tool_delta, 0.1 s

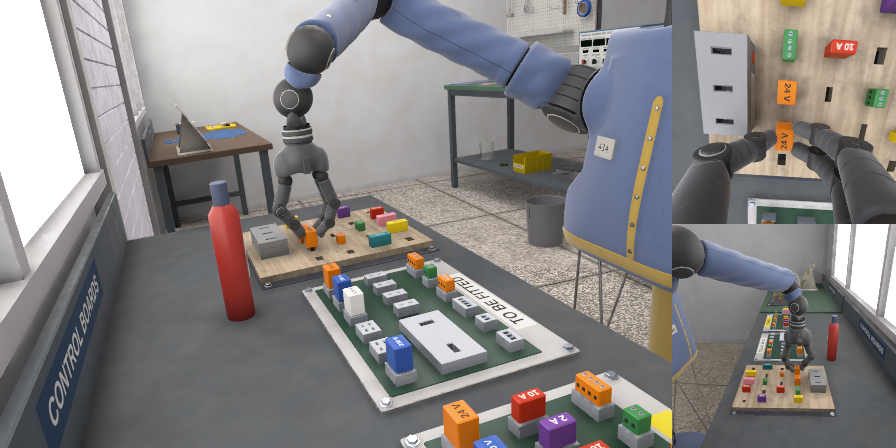R -91 324 1030, 0 100 0, 95 1 31, 17, tips 0 -20 176, 15 20 178, -15 20 177. Base. Camera 1330, -3 30 95, 99 11 0

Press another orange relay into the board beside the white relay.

R500500482500500500485t500525488i500480492m500480493 B500500500
